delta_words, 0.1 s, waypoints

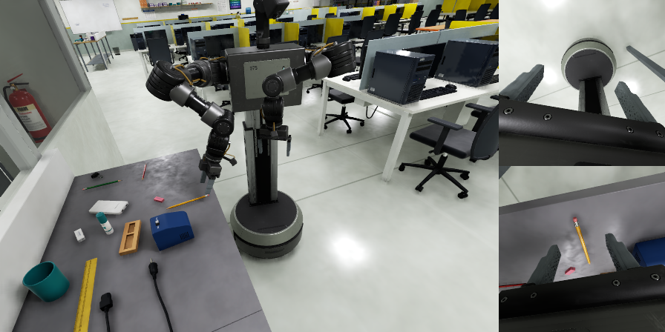R -220 609 756, -37 91 -16, 41 0 -91, 70. L 77 535 877, 2 100 5, -96 0 29, 110. Base. Camera 673, -3 57 82, 100 6 0

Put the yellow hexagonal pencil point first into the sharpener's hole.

R left 6 down 9 near 1 tipaway 0 close 40 L right 0 tipaway 0 B500500500
